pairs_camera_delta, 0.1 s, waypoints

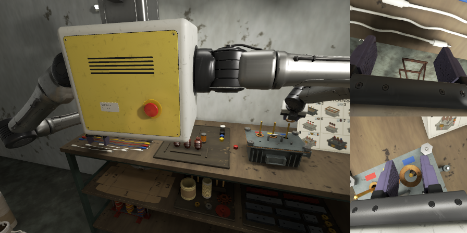R 562 -1 852, 37 44 82, 87 15 -47, 37. L -443 147 1022, 4 92 38, 97 5 -22, 94. Base. Camera 573, -4 -92 -38

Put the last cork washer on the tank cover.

R: position x=+1 y=+17 z=+7 grip=-3 | L: position x=+0 y=+0 z=+0 | base forward=+0 left=+0 turn_left=+0.0
